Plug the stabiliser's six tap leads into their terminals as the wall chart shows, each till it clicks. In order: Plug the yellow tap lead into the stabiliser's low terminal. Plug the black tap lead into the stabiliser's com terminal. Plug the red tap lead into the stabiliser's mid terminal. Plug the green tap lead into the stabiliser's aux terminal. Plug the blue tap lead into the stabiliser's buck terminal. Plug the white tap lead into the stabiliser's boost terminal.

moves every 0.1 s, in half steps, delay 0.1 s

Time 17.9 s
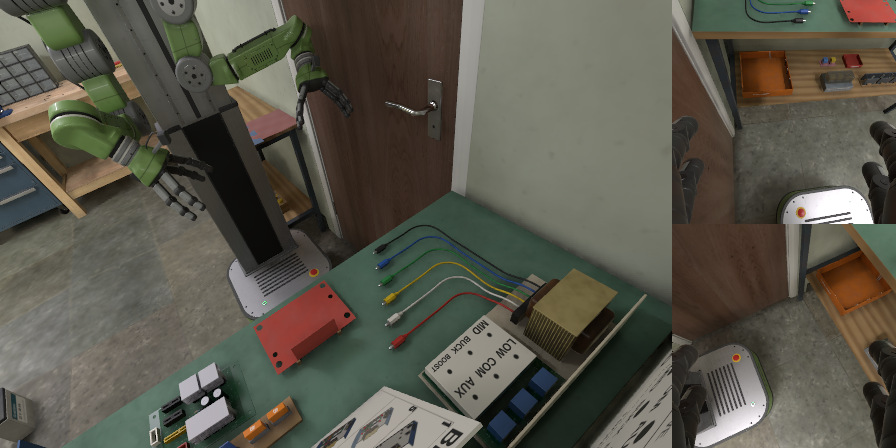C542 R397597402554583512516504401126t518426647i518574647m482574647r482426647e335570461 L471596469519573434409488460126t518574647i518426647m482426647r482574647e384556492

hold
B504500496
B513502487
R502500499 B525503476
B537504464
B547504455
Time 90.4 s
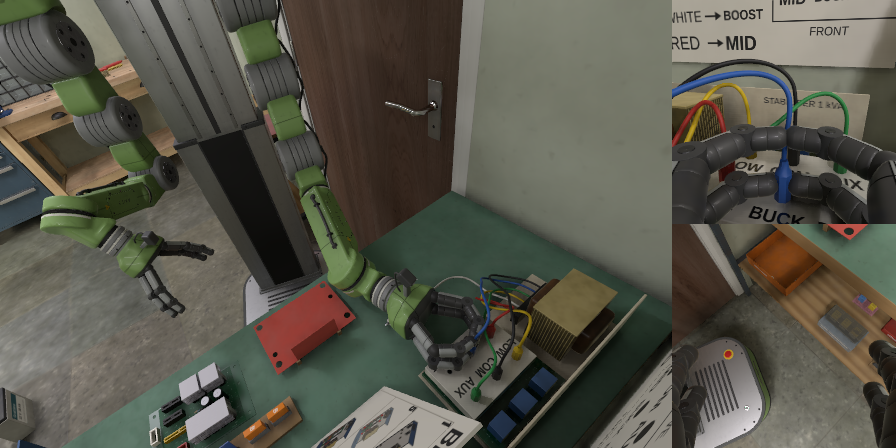C542 R391626359555583495485504401126t518426647i518574647m482574647r482426647e351599434 L528622305574499433433500426000t519507631i518495631m482489629r482511629e459593415

L499520504
L499522504
hold
hold
L502500501
L500498503
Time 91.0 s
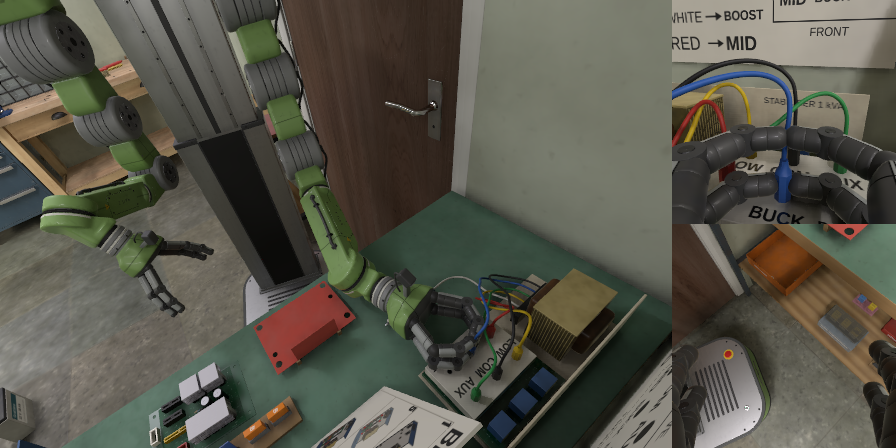C542 R391626359555583495485504401126t518426647i518574647m482574647r482426647e351599434 L528622305574499433433500426000t519507631i518495631m482489629r482511629e459592414

L498498503
hold
hold
hold
L499500502
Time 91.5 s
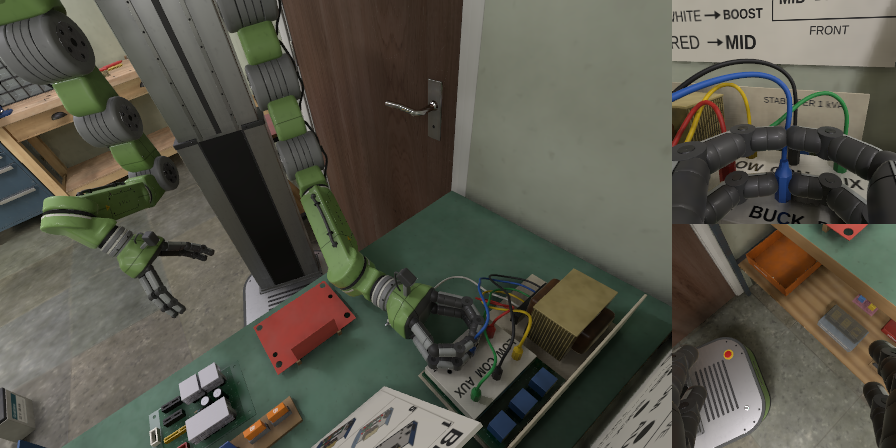C542 R391626359555583495485504401126t518426647i518574647m482574647r482426647e351600434 L528622306574500433433500426000t519507631i518495631m482489630r482511630e458593416

L500502503t500486488i500521482m500521485r500479485
Lt500499495i500504493m500507495r500493495
L496502505t500509499i500490499m500495500r500505500
L486496515t500511500i500487500m500493501r500507501
L475488526502500501500t500511501i500486501m500492501r500507501
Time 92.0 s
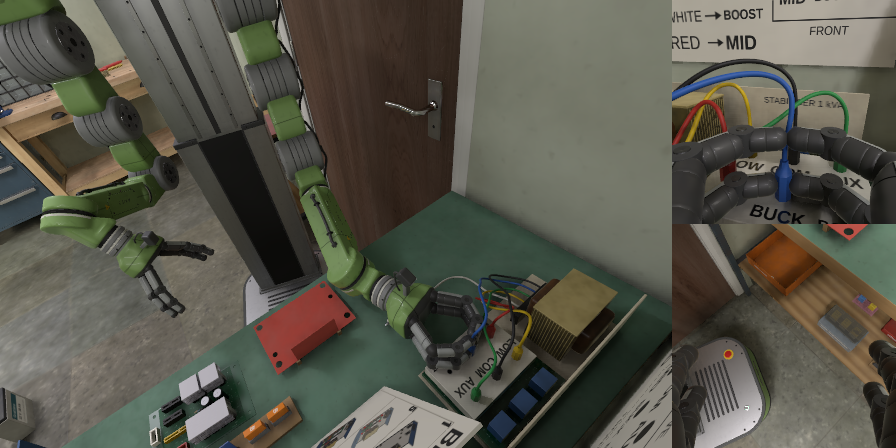C542 R391626359555583495485504401126t518426647i518574647m482574647r482426647e351599434 L528622306574500433433500426000t519509629i518493629m482488629r482512629e458593416

L470474537507496508500t500504501i500493501m500495501
L469464542512490517500m500499501r500501501
L475464534520484527500i500501500m500501500
L482472524525480534500r500499500
L487480518527478538500
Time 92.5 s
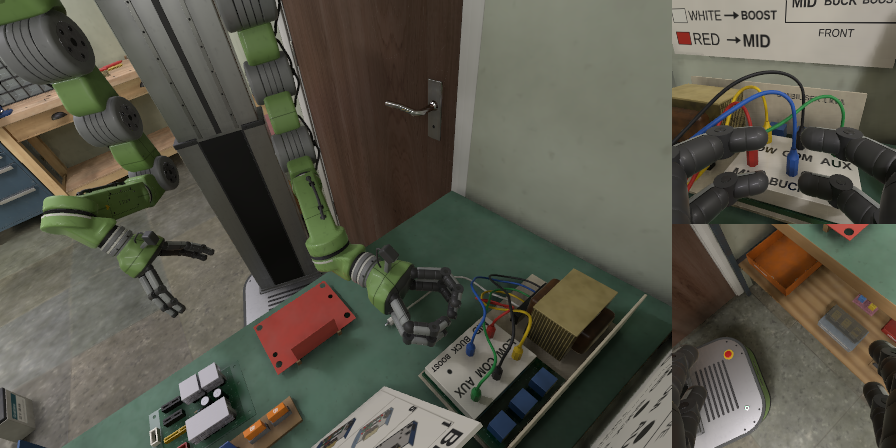C542 R391626359555583495485504401126t518426647i518574647m482574647r482426647e351599434 L521616315577516439438500422021t519518631i518481630m482482631r482518631e453593427

L488482516526474539500
L488484516523472540500
L487488518520470540500
L484488518517468540500
L484492518516466539500
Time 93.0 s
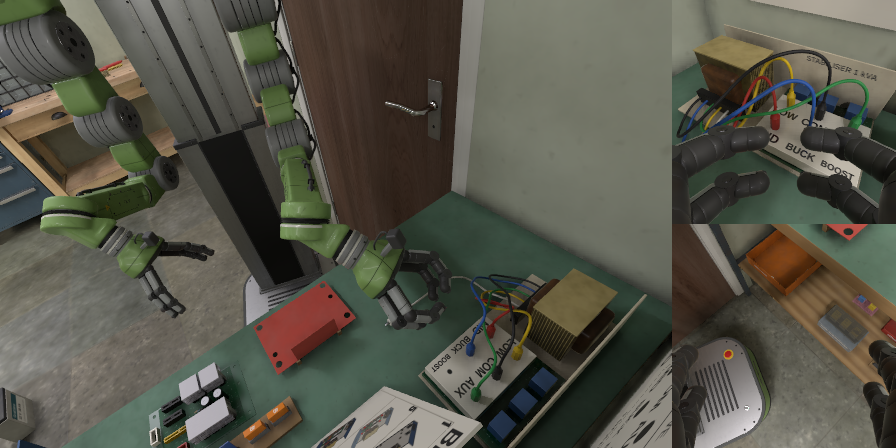C542 R391626359555583495485504401126t518426647i518574647m482574647r482426647e351599434 L518613320576554464457500410020t519518631i518482630m482482630r482518631e454585418

L487496518513466540500
L487500518510464540500
L485502516507462538500
L485506516505462536500
L484508518502462537500
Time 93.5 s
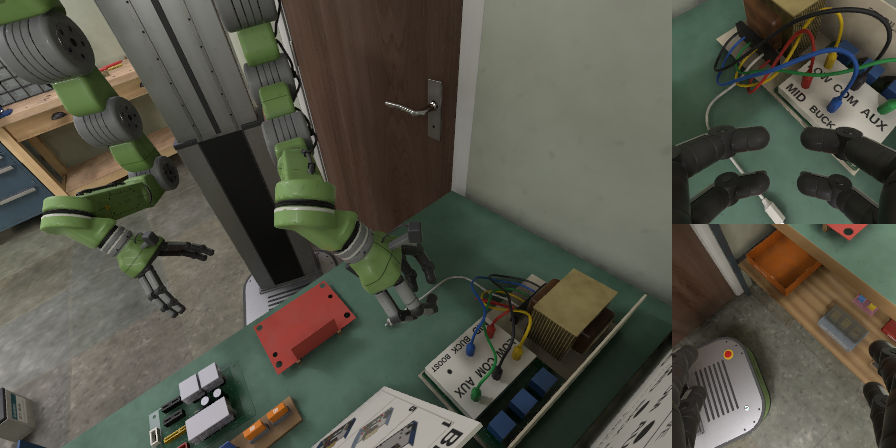C542 R391626359555583495485504401126t518426647i518574647m482574647r482426647e351599434 L513614325561579489483500401020t519518631i518482630m482482630r482518631e458575405

L484512518500460537500
L485516516496460535500
L486518515495462534500
L486520515490460533500
L488522513489460532500
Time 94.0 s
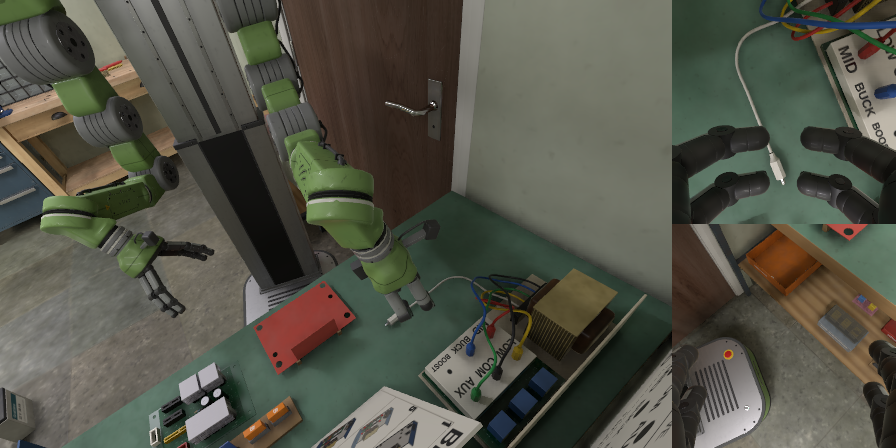C542 R391626359555583495485504401126t518426647i518574647m482574647r482426647e351599434 L508619330529596507523500403020t519518631i518482630m482482630r482518631e464569398

L488524513487460530500
L489526512485462526500
L491528508488472519500
L494526505493482512500
L498514503
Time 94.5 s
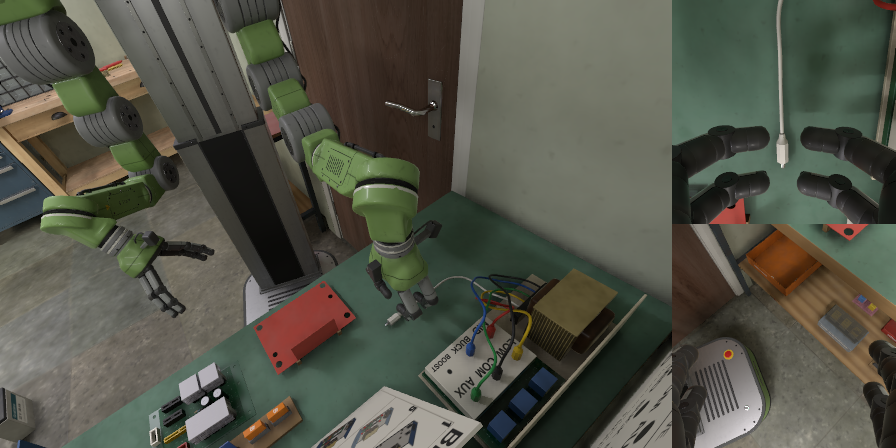C542 R391626359555583495485504401126t518426647i518574647m482574647r482426647e351599434 L504626332502600501554500416020t519518631i518482630m482482630r482518631e469573401

L499504502
hold
hold
L498510503
L498524503
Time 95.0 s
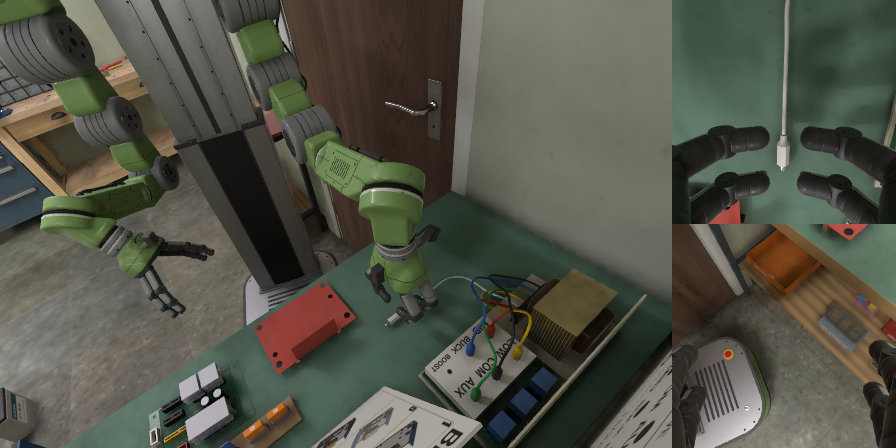C542 R391626359555583495485504401126t518426647i518574647m482574647r482426647e351599434 L504628332500600500557500418020t519518631i518482630m482482630r482518631e470574401

L499536502498502499500
L497538500
L499534502
L499524502
L499512502
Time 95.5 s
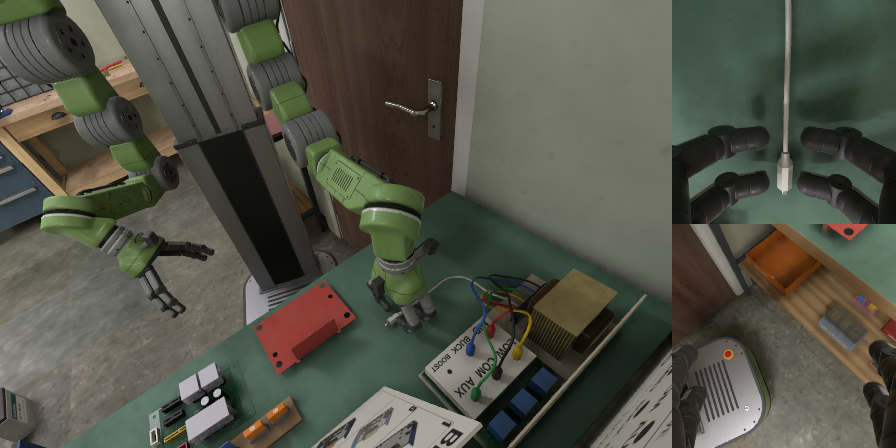C542 R391626359555583495485504401126t518426647i518574647m482574647r482426647e351599434 L503637332500600500557500418020t519518631i518482630m482482630r482518631e469576402

hold
hold
Lt500497500i500502500m500503500r500497500
L502500501t500495500i500504500m500505500r500495500
Li500504500r500495500
Lt500496500i500504500m500505500r500495500
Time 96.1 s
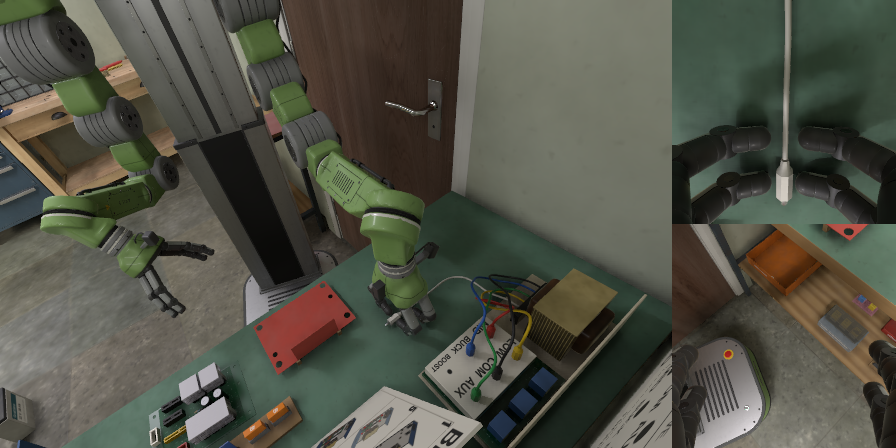C542 R391626359555583495485504401126t518426647i518574647m482574647r482426647e351599434 L503639332500600499557499418018t519517631i518483630m482483630r482516631e469577402

Lt500497500i500504500m500505500r500495500
Lt500497500i500504501m500500499r500500499
Lt500496500i500504500m500499499r500500499
L499500502t500496500i500505500
Lt500496500i500505500
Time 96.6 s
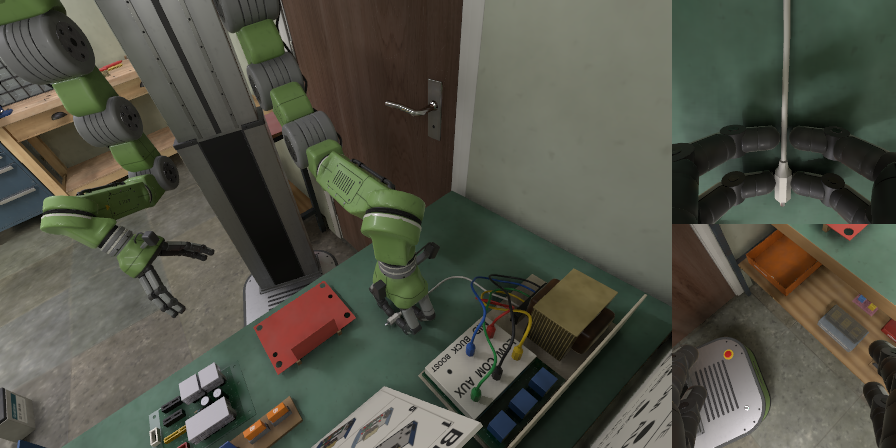C542 R391626359555583495485504401126t518426647i518574647m482574647r482426647e351599434 L503639332500600499557499418005t519510631i518490631m482486631r482513631e469577402

Lt500496500i500505500
Lt500496500i500505500
Lt500495499i500506499
Lt500496496i500508495m500506497r500494497
Lt500488490i500519486m500518490r500482490
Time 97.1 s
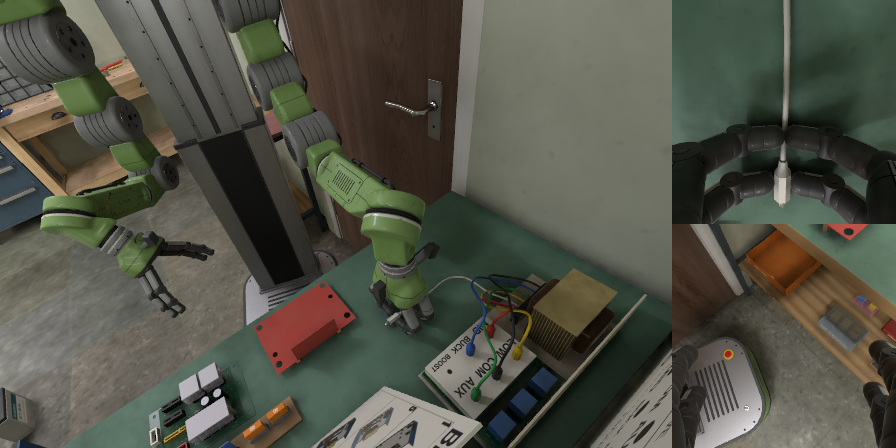C542 R391626359555583495485504401126t518426647i518574647m482574647r482426647e351599434 L503639332500600499557499418000t519507632i518492632m482486630r482513631e469577402

Lt500482484i500527476m500526482r500474481
Lt499480484i500529475m500527480r500473480
Li500528476
L499482502m500526481
L499458502501502498500r500475481
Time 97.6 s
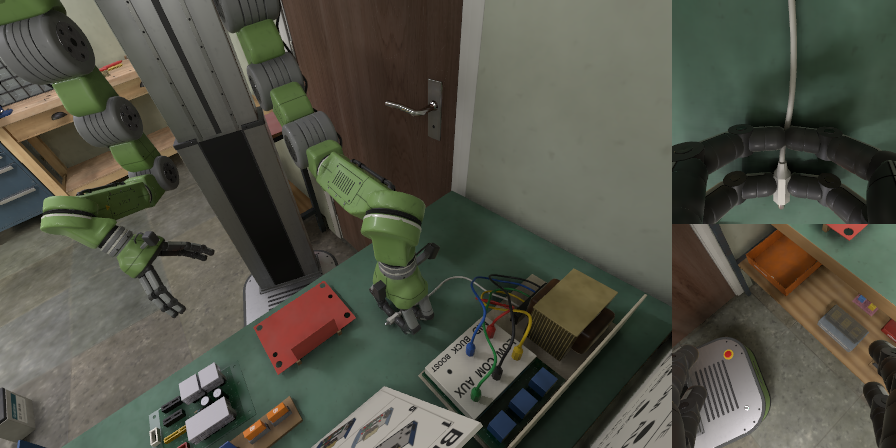C542 R391626359555583495485504401126t518426647i518574647m482574647r482426647e351599434 L503639332500600499557500418000t518506631i518494630m482488629r482510629e469577402

L500442497505512494500
L502442494510530483500
L503446490514540475500
L503450490513542472500
L502454487512542471500
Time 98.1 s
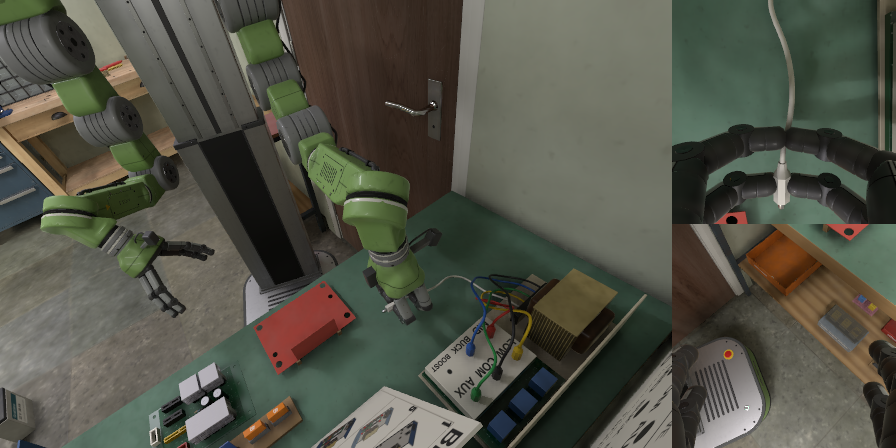C542 R391626359555583495485504401126t518426647i518574647m482574647r482426647e351599434 L505626331512599504540499408000t518506631i518494630m482488629r482510629e467572399

L502458487508542469500
L504460485506540469500
L505464486504540468500r500474481
L505468484501540466500
L503474482499540464500
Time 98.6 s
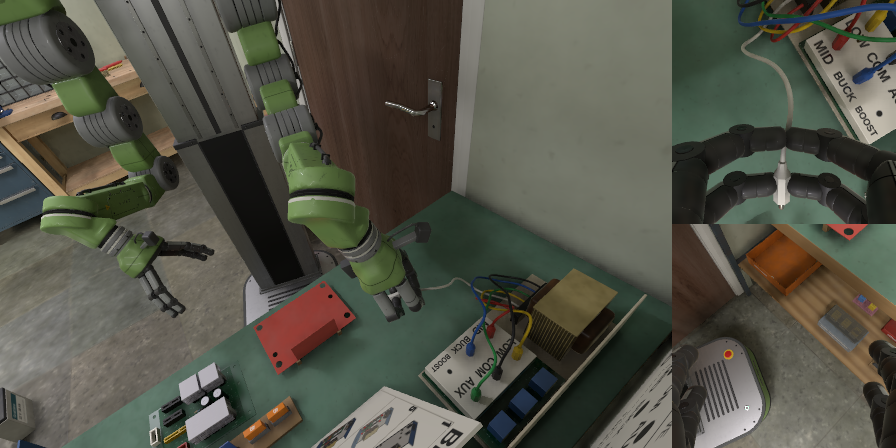C542 R391626359555583495485504401126t518426647i518574647m482574647r482426647e351599434 L507615327541591500502499400000t518507631i518495630m482488629r482510629e460571400

L504476481495538464500
L506482479492536464500t501480483
L507486478489536464500i500527477
L508490479486536465500
L510494477485536464500m500527481
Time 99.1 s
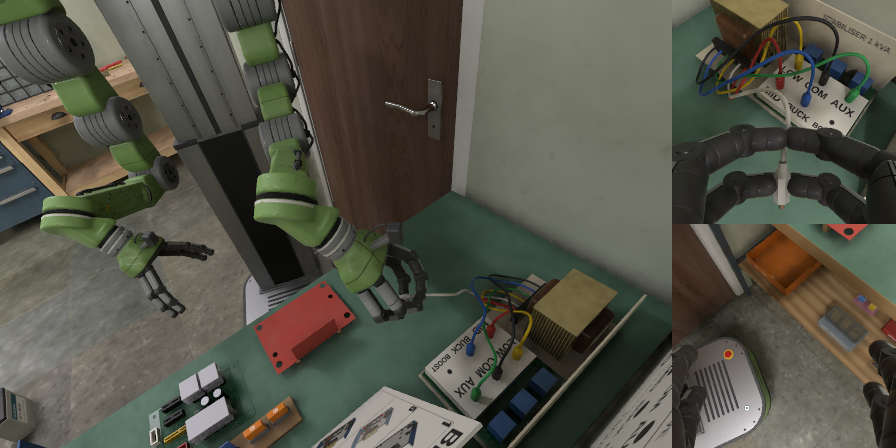C542 R391626359555583495485504401126t518426647i518574647m482574647r482426647e351599434 L509609320565573477466500406000t518507632i518495630m482488629r482510629e454578409

L511498476482534464500
L510502473476532465500
L513506472475532464500r500474480
L516512472472530464500i500528476
L517518470468528466500
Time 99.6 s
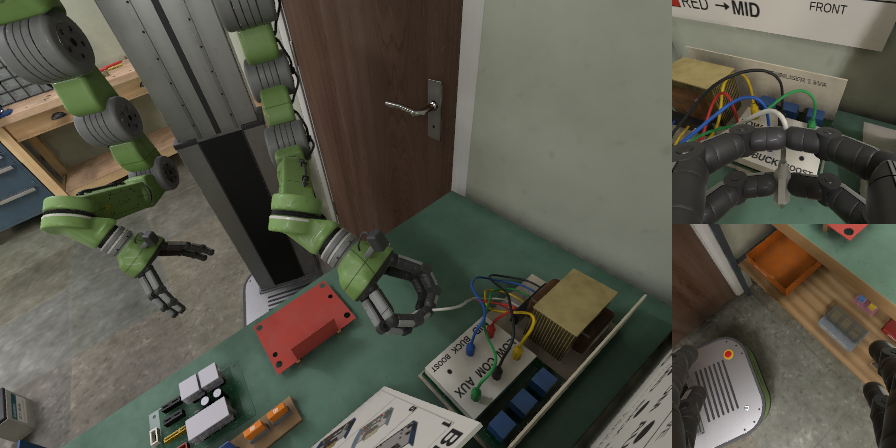C542 R391626359555583495485504401126t518426647i518574647m482574647r482426647e351599434 L512608311572543445439501421000t518506631i518495631m482488629r482510629e452587421

L516518472468524469500
L514520475472520471500
L515522476474518475500
L516526475482514484500
L518526473489508492500
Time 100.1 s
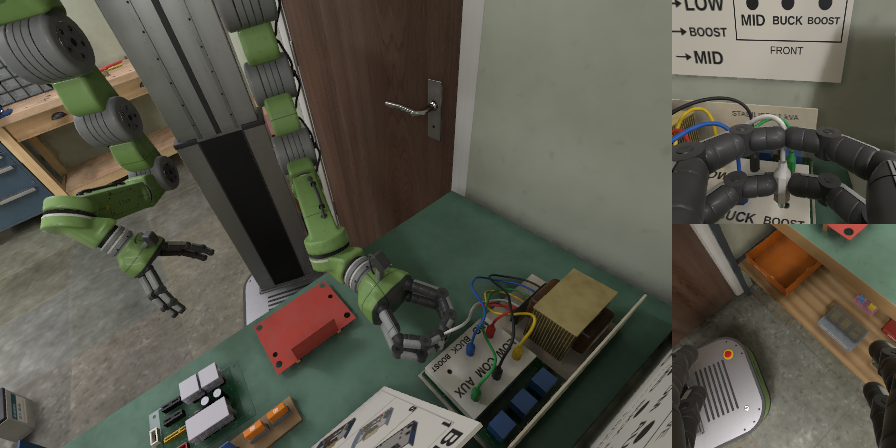C542 R391626359555583495485504401126t518426647i518574647m482574647r482426647e351599434 L516612303565506424424500435000t518506631i518494631m482488629r482510629e454595423

L513514482
L504504495
hold
hold
Lm500527480
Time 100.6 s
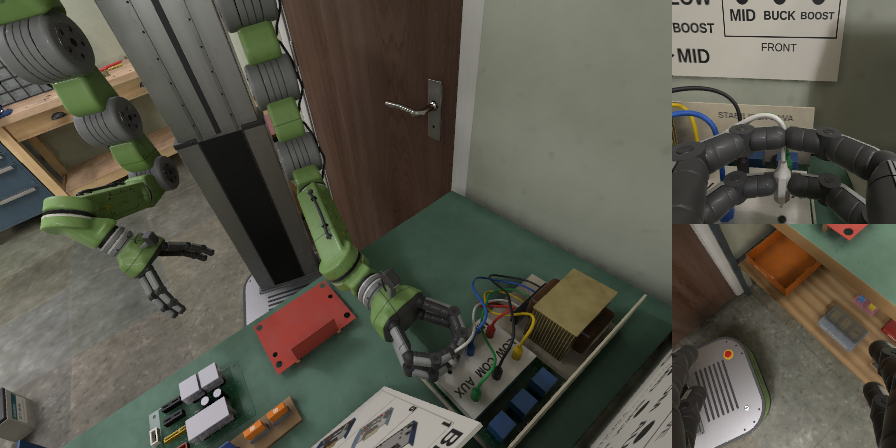C542 R391626359555583495485504401126t518426647i518574647m482574647r482426647e351599434 L519616299563500422422500437000t518506631i518494631m482488629r482510629e456595418

hold
L500500500
L498504499
L497508500
L499512502
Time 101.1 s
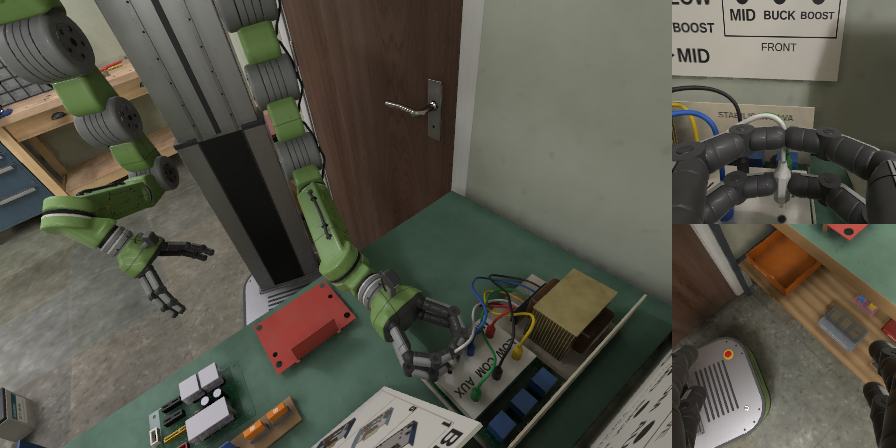C542 R391626359555583495485504401126t518426647i518574647m482574647r482426647e351599434 L518617298563500422422500437000t518506631i518494631m482488629r482510629e457594418

L499512502
L499512502
L499512502
L500512503
L499514502
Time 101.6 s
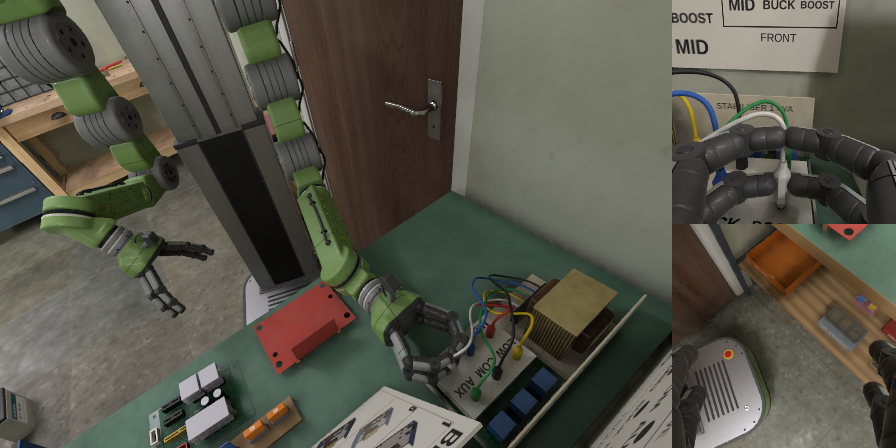C542 R391626359555583495485504401126t518426647i518574647m482574647r482426647e351599434 L518620299563500422422500437000t518506631i518494631m482488629r482510629e457594417

L499518502
L499518502
L498520503
L498522503
L499520502
